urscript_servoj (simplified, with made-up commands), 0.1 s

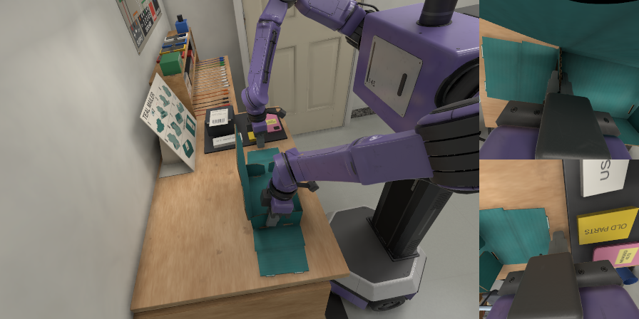R joints 127 18 24 108 -45 -42 63, 461 -176 16, 1 0 -100, 0 -100 0, 0. L joints 117 35 38 112 -86 -52 87, 501 174 23, 28 -1 -96, -7 -100 -1, 7. Torso joints 772. Base. Camera 552 578 642, 0 -74 -67, -98 13 -15
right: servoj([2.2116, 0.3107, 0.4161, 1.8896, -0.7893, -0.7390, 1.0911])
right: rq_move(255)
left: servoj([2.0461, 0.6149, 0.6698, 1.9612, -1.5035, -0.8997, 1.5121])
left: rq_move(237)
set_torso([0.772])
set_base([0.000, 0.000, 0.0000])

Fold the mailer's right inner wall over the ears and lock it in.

right: servoj([2.1824, 0.2955, 0.4196, 1.8626, -0.7878, -0.7339, 1.0885])
left: servoj([2.0122, 0.6131, 0.6658, 1.9373, -1.5196, -0.8751, 1.4963])
left: rq_move(243)
set_torso([0.771])
set_base([0.000, 0.000, 0.0001])
